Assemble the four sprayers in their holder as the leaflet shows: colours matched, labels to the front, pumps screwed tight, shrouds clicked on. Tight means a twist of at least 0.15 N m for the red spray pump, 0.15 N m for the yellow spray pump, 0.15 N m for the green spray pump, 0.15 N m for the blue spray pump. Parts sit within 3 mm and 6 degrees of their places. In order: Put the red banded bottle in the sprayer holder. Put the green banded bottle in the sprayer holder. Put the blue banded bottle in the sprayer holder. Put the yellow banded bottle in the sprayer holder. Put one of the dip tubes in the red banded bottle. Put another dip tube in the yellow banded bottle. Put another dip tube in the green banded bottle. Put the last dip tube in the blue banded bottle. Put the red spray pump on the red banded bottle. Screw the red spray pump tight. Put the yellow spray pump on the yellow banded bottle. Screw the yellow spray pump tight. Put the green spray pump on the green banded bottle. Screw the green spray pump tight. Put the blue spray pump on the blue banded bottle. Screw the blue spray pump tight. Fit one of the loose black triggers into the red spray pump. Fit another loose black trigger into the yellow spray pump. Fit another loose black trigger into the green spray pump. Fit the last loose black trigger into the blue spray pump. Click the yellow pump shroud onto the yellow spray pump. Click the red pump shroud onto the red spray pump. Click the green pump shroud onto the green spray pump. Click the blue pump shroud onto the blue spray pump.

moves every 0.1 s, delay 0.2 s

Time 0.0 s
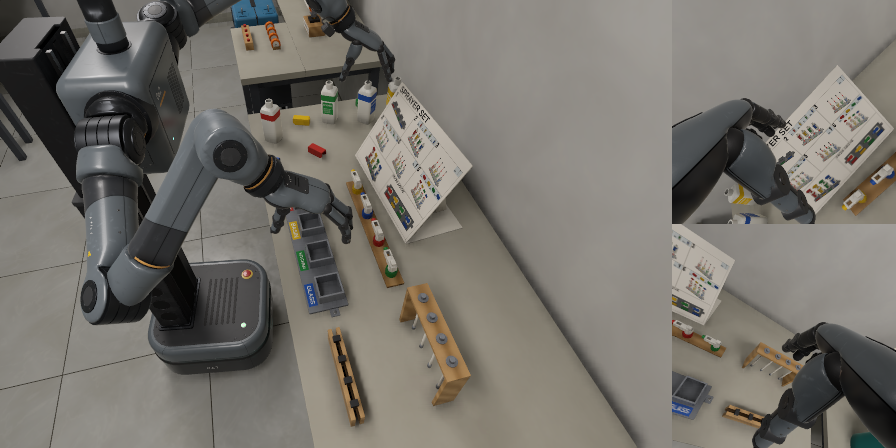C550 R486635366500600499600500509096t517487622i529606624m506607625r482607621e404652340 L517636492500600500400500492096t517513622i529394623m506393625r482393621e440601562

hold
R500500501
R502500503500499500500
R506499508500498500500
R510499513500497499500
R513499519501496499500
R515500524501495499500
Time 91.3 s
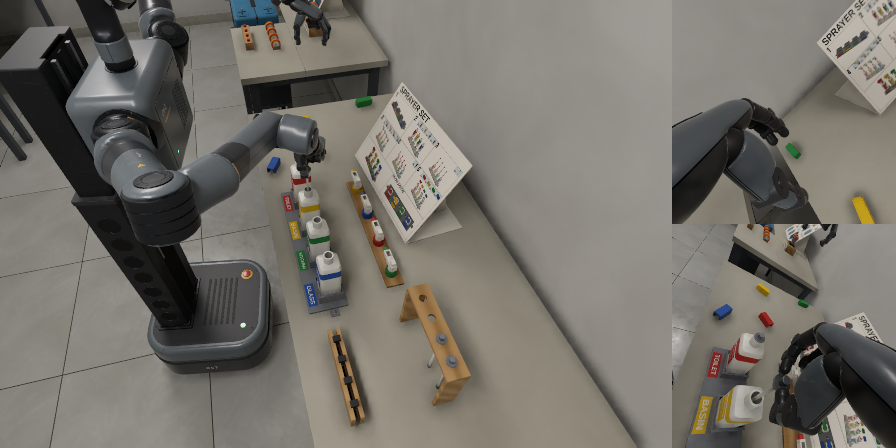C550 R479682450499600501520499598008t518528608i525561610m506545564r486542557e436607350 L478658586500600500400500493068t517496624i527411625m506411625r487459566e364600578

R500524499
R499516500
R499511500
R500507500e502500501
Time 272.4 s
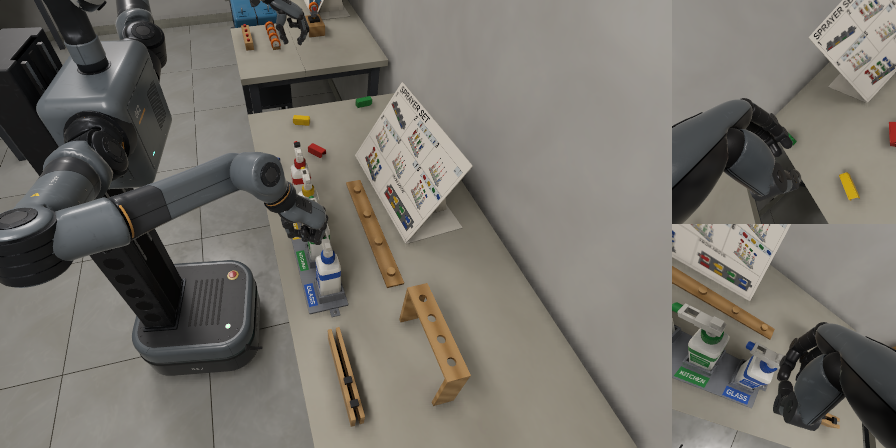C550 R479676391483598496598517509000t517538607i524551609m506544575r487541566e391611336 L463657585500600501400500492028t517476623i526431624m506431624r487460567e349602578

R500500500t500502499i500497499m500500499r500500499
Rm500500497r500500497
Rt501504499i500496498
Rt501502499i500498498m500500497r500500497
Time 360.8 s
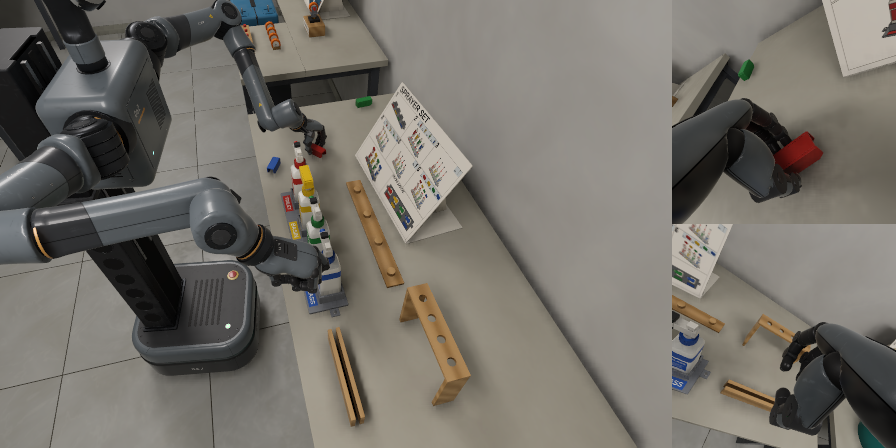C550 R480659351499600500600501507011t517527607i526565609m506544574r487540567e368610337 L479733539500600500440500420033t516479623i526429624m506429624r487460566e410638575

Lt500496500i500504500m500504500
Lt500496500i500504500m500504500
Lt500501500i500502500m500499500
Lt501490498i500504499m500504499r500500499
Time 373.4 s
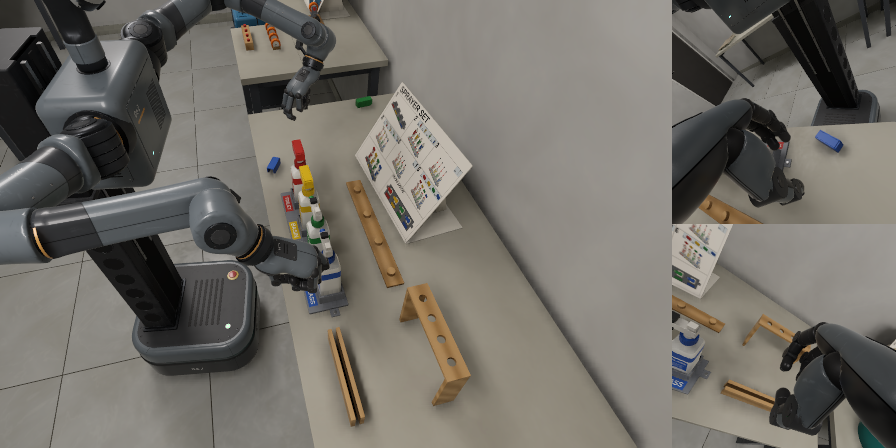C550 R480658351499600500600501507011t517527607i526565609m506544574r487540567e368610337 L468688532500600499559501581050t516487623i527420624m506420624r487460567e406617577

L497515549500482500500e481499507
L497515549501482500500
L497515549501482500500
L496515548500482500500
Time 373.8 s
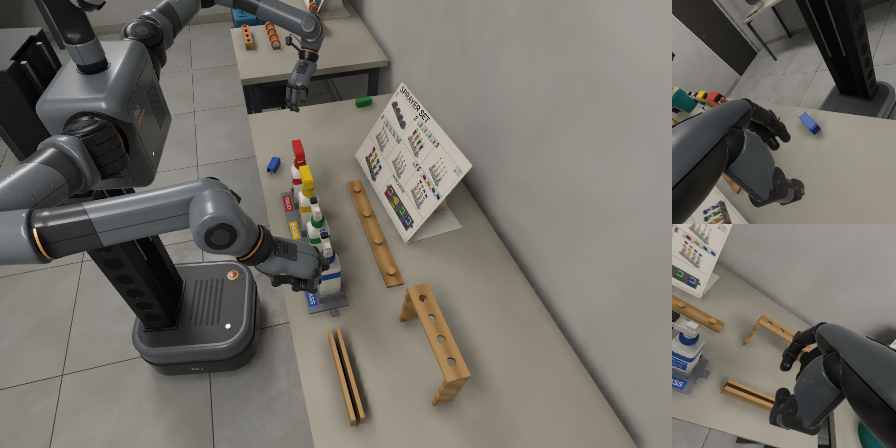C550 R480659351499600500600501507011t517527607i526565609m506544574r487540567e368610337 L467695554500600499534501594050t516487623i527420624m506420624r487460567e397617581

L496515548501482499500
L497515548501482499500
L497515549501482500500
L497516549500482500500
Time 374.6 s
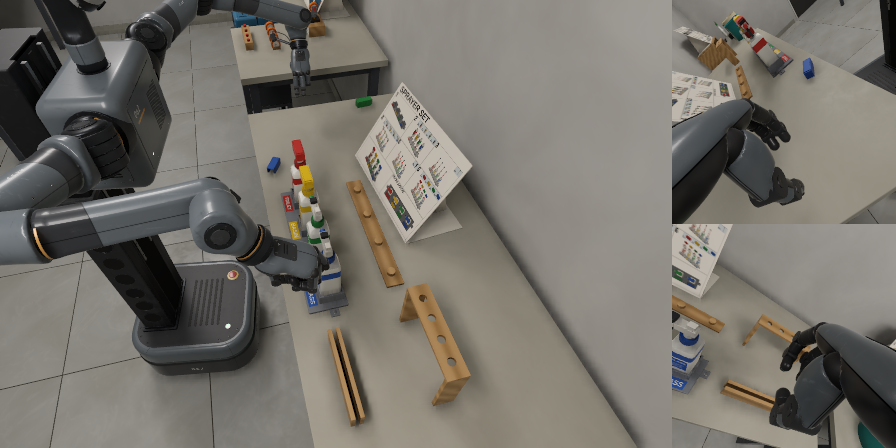C550 R480659351499600500600501507011t517527607i526565609m506544574r487540567e368610337 L463709597500600500478500598050t516487623i527420624m506420624r487460567e393624584

Re500499500 L499518508501497500500e504514499
L500507502
hold
L500500499
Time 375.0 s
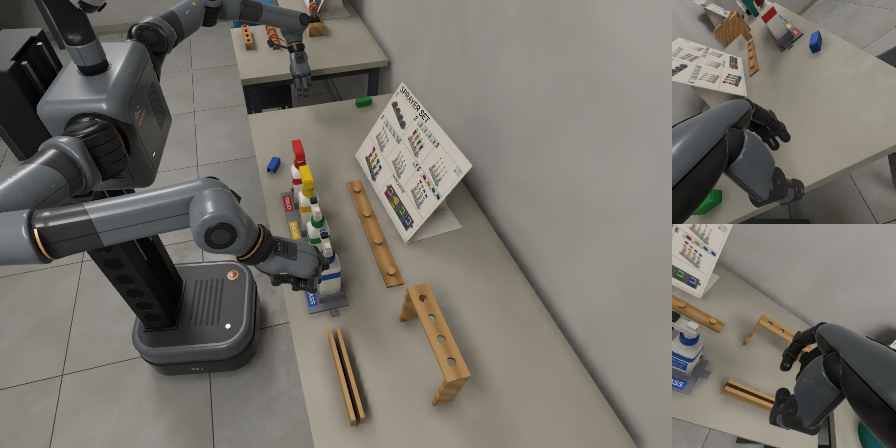C550 R480658351499600500600501507011t517527607i526565609m506544574r487540567e368610337 L463718608501600500465500594050t516487623i527420624m506420624r487460567e397632583

hold
B503500500
B512500500
B525500501
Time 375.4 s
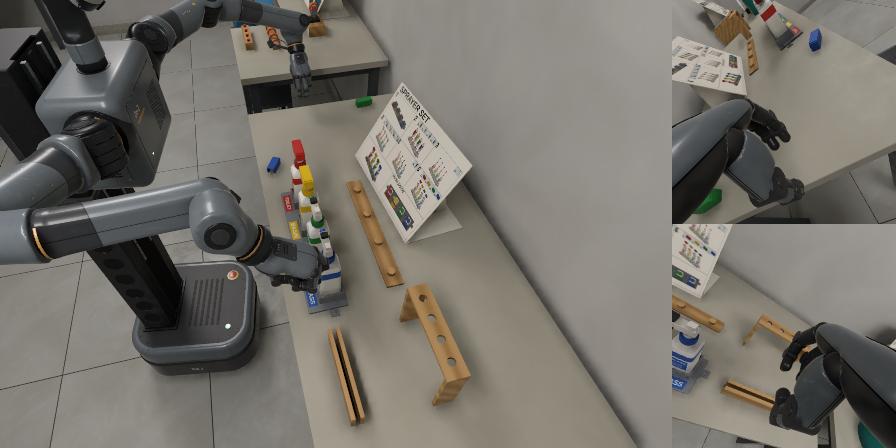C550 R480659351499600500600501507011t517527607i526565609m506544574r487540567e368610337 L463718608501600501465500594050t516487623i527420624m506420624r487460567e397632583

B537500501
B547500501
B555500501
B560500501
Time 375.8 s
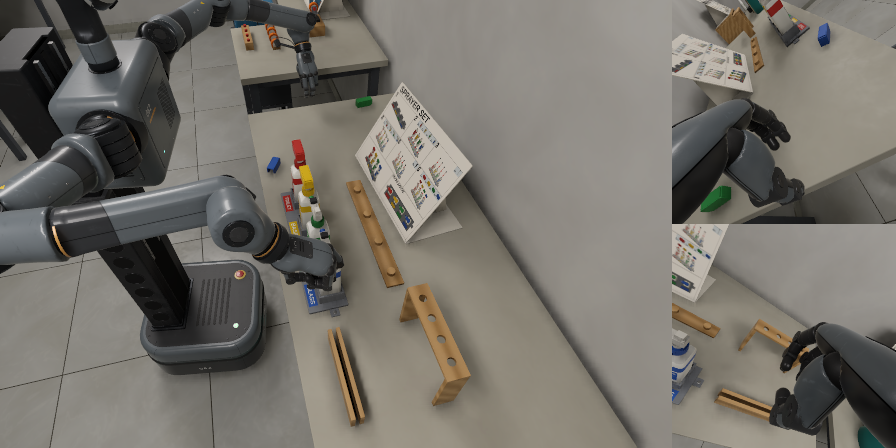C550 R489658352499600500600501507011t517527607i526565609m506544574r487540567e378610338 L472718609501600501465500594050t516487623i527420624m506420624r487460567e406632584

B561500501
B559500501
B555500501
B548500501
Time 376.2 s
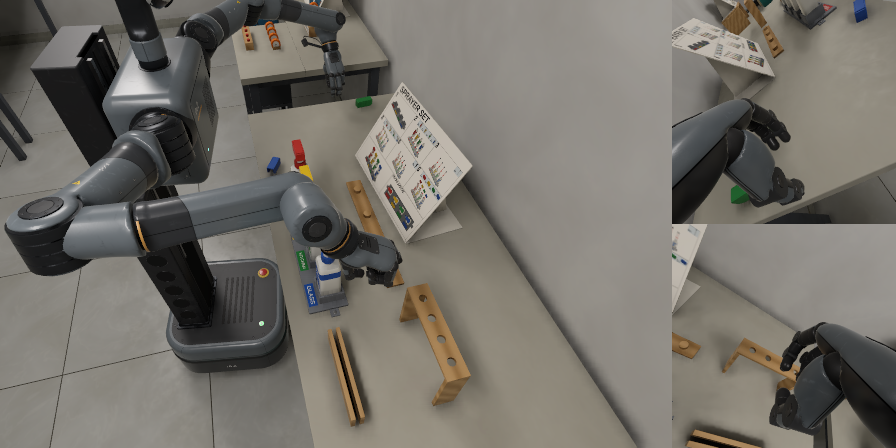C550 R516659355499600500600501507011t517527607i526565609m506544574r487540567e404610340 L498718611501600501465500594050t516487623i527420624m506420624r487460567e432632586

B538500501
B526500501
B513500501
hold
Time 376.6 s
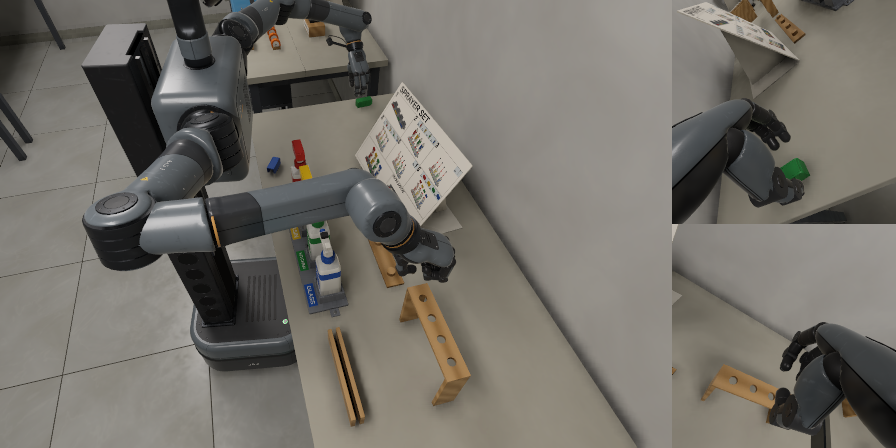C550 R539659357498600500600502508011t517527607i526565609m506544574r487540567e426610342 L520719613500600501464499593050t516487623i527420624m506420624r487460567e453632588

hold
hold
hold
hold
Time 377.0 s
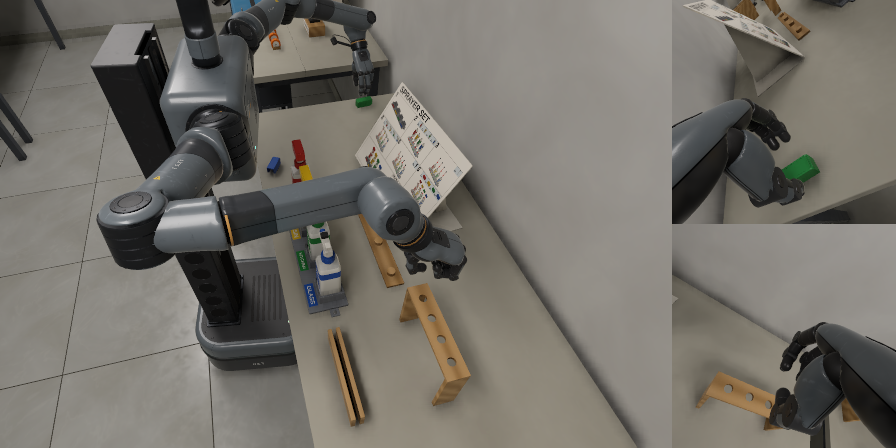C550 R541658357499600500600501508011t517527607i526565609m506544574r487540567e429610342 L522718614501600501464500593050t516487623i527420624m506420624r487460567e456632588

hold
hold
L500500499
L503503497500501500500
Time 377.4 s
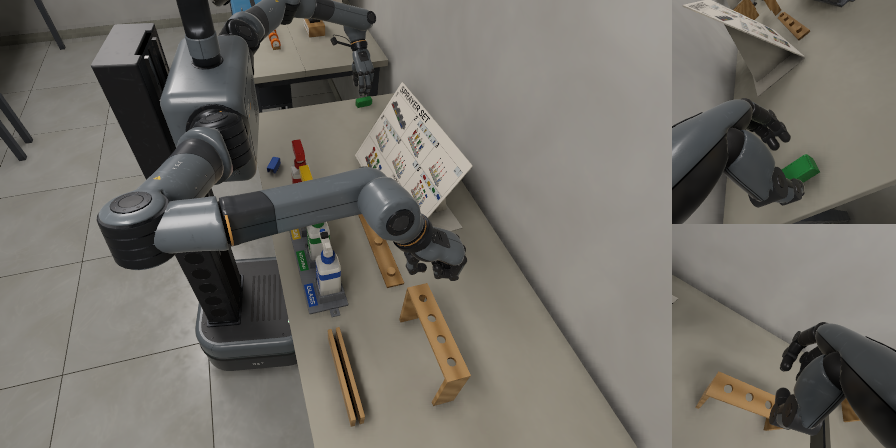C550 R542659357499600500600501508011t517527607i526565609m506544574r487540567e429610342 L522719614501600501464499593050t516487623i527420624m506420624r487460567e456632588

L506507496
L506510497500501500500
L503510498e502509498
L500506499e498507500
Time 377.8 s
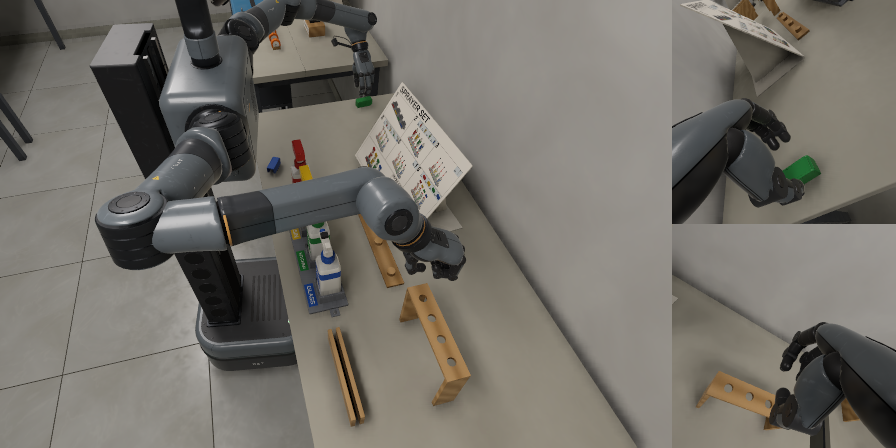C550 R541659357499600500600501508011t517527607i526565609m506544574r487540567e429610342 L523720613501600501465500594050t516487623i527420624m506420624r487460567e457633588

L499502500
hold
hold
L501505500t500497500i500503500m500502500
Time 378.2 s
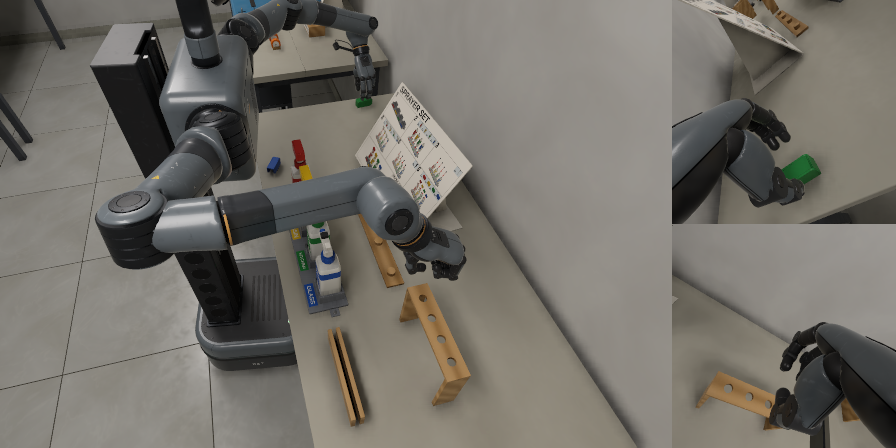C550 R541658357499600500600501508011t517527607i526565609m506544574r487540567e429609342 L524723612501600501465500594050t516487623i527420624m506420624r487460567e458636587

L501511500t500495500i500505500m500505500
L500517500t500495500
L500520500t500496500i500505500m500504500
L501518500t500496500i500504500m500504500
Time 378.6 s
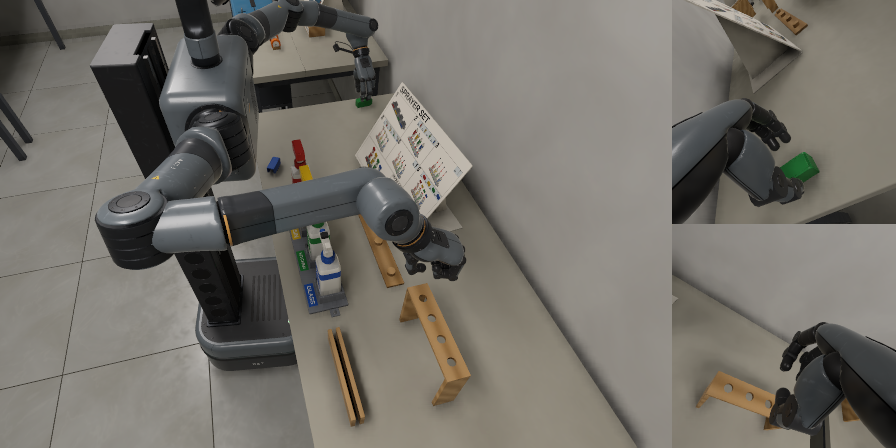C550 R541659357499600500600501508011t517527607i526565609m506544574r487540567e429609342 L524725612501600501465500594046t516485623i526422624m506422624r487460567e459638587

L500513500i500504500m500504500
L500507500t500497500i500504500m500504500
Lt500497500i500504500m500504500
Lt500496500i500504500m500504500
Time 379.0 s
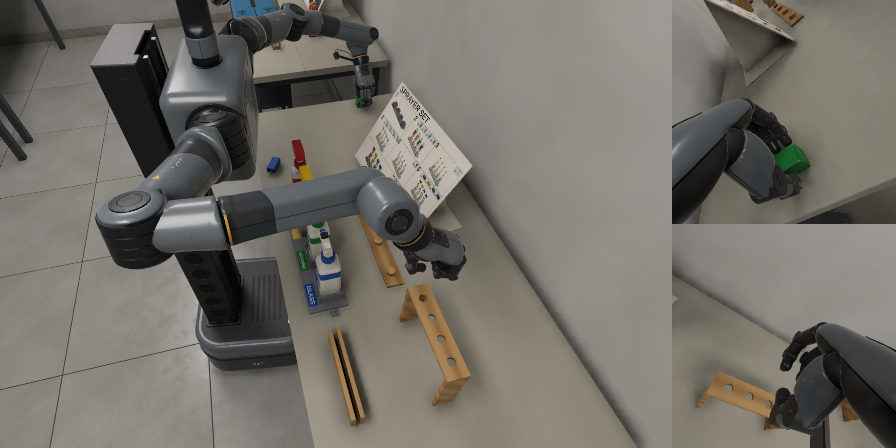C550 R541659357499600500600501508011t517527607i526565609m506544574r487540567e429609342 L524733612501600501465500594036t516480623i526428624m506427624r487460567e462644584

Lt500496500i500504500m500504500
Lt500496500i500504500m500504500
Lt500496500i500504500m500504500
Lt500496500i500504500m500504500
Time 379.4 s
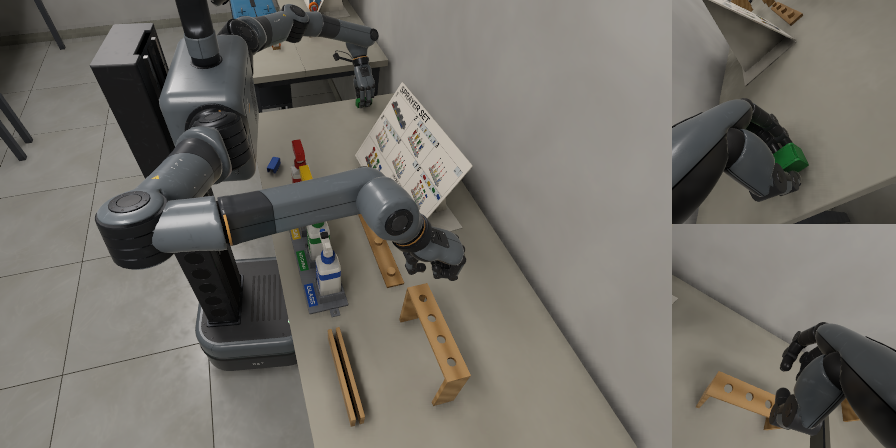C550 R541659357499600500600501508011t517527607i526565609m506544574r487540567e429609342 L524733612501600501465500594027t517476623i525433624m506432624r487460567e463645584

Lt501500500i500499500m500499500
L500498500t501489497i500504498m500504498r500500499
L500488500t502478493i499510497m500509496r500500497
L500476499t503471489i499515495m500514494
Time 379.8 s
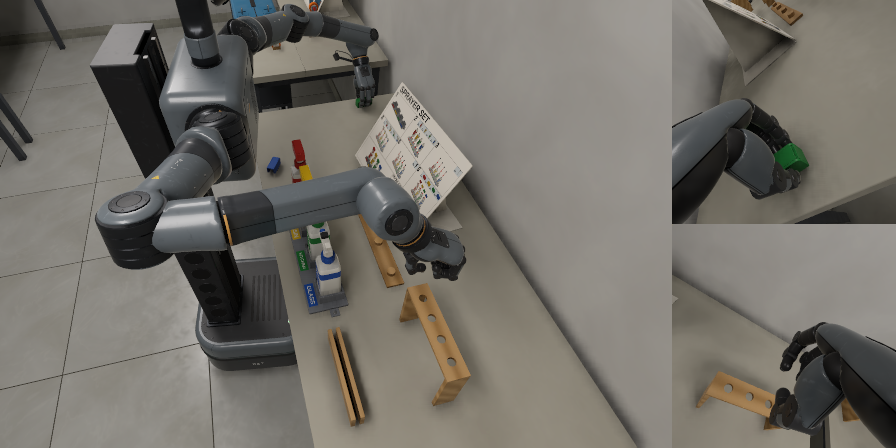C550 R541659357499600500600501508011t517527607i526565609m506544574r487540567e429609342 L524733612501600501465500594024t517475624i525435625m506434625r487460567e463644584

L500463496501499500500t503473491r500500497
L500454491501498500500i499515495r500500497
L500451485500496500500r500500497
L501452480500495500500t503473490r500500497
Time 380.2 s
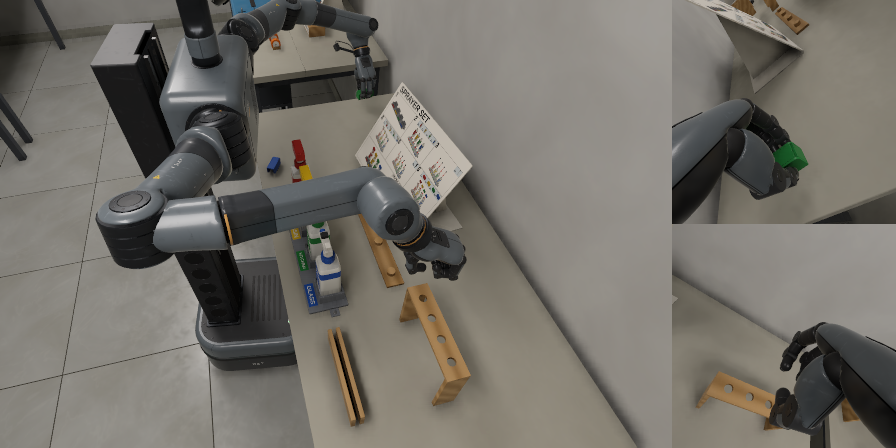C550 R541659358499600500600501508011t517527607i526565609m506544574r487540567e429609342 L524721611501600502464498593020t516472623i525435624m506435624r487460563e457636588

L501454475500494501500r500500497
L502457469500493502500
L502461464500492502500r500499497
L502464460500491501500
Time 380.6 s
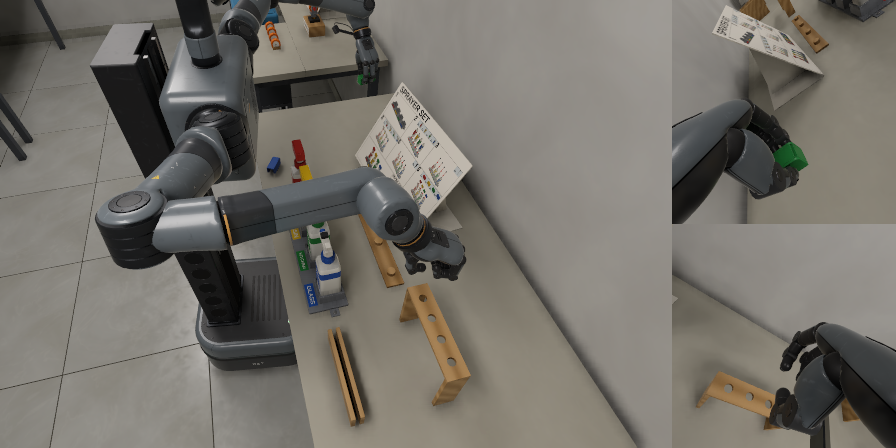C550 R541659357499600500600501508011t517527607i526565609m506544574r487540567e429609342 L525700602500600503457497590020t516472623i525436624m506435624r487460560e444621591

L502468457500490501500
L502471455501489501500r500499499
L502474454501489502500
L503477452501489502500
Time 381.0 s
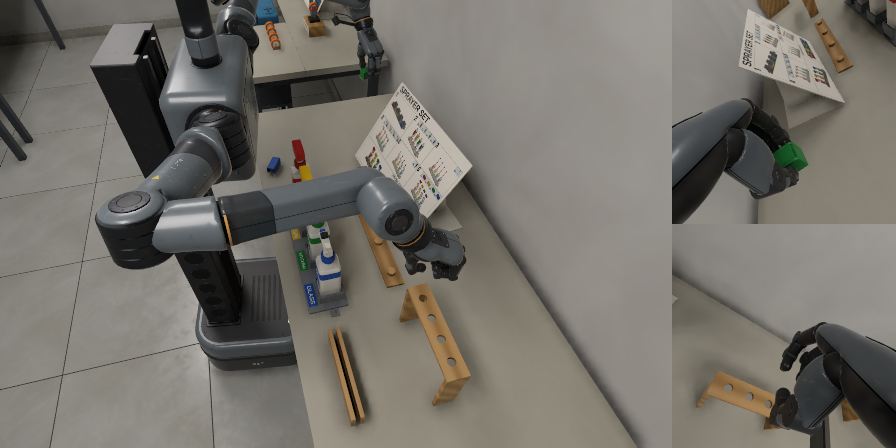C550 R541659357499600500600501508011t517527607i526565609m506544574r487540567e429609342 L525684583497600504444495583020t516472623i525436624m506435624r487459557e434611590

L503480451501488501500
L503482450501488501500
L503483449501488501500
L503485449502488501500
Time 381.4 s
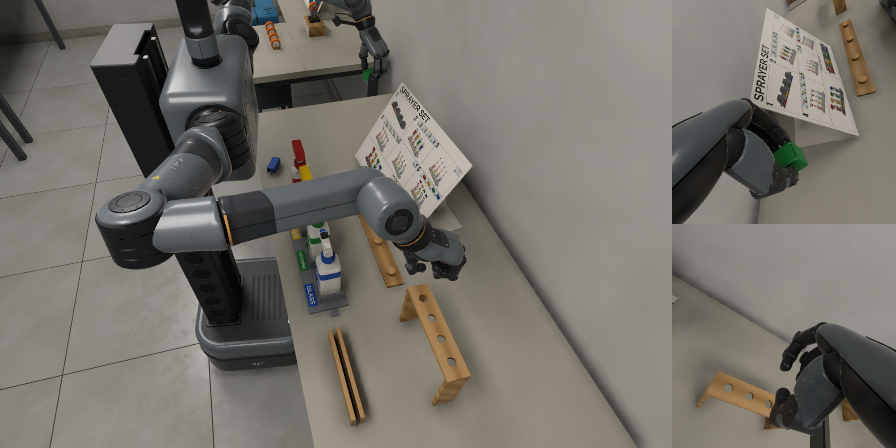C550 R541659357499600500600501508011t517527607i526565609m506544574r487540567e429609342 L527674562494600506430492571020t516472623i525436624m506435624r487458557e429607589

L503486449502488501500
L503486448502487501500
L503486448502487501500
L503486448502488501500e536509498
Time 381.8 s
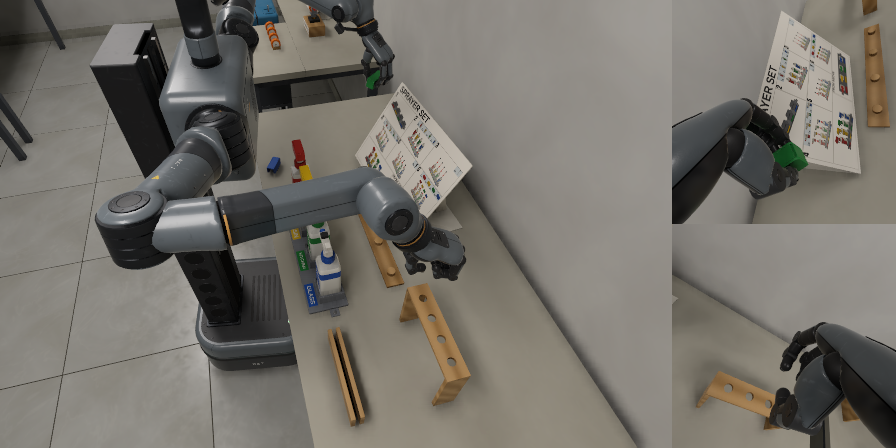C550 R541658357499600500600501508011t517527607i526565609m506544574r487540567e429609342 L528668539491599508419488557020t516472623i525436624m506435624r487458557e432607589

L503487449502488501500e543509494
L503487448502487501500e549510490
L502489448502487501500e553509484
L502492448502488501500e556506475
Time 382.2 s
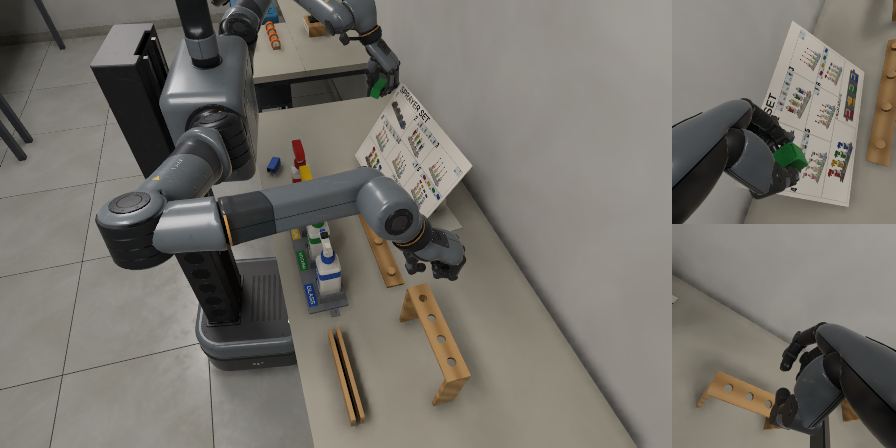C550 R541658357499600500600501508011t517527607i526565609m506544574r487540567e429610342 L529661516488599510410485540020t516472623i525436624m506435624r487458557e448612589

L503497447502488501500e556505469
L503504448503488500500e554506463
L502518456503490500500e543509466
L502530467502492500500e531512472
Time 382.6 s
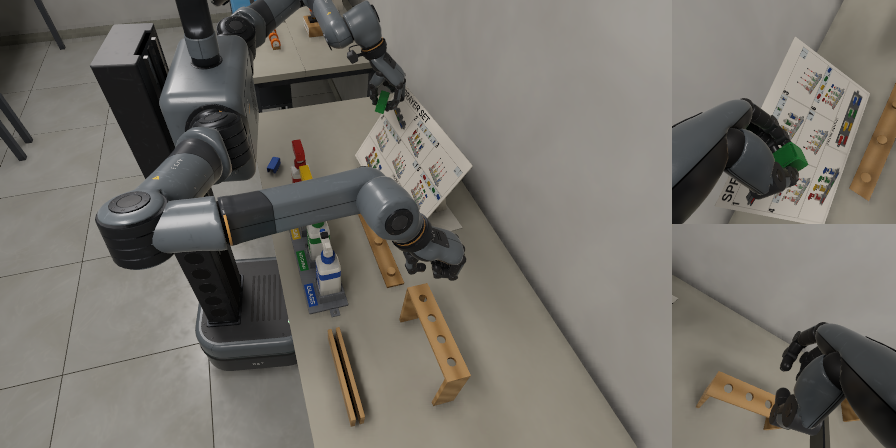C550 R541658357499600500600501508011t517527607i526565609m506544574r487540567e429610342 L530659493484598510404482522020t516472623i525436624m506435624r487458557e472615578

L501532483e517514483
L499526495e505512496
L499515500
hold
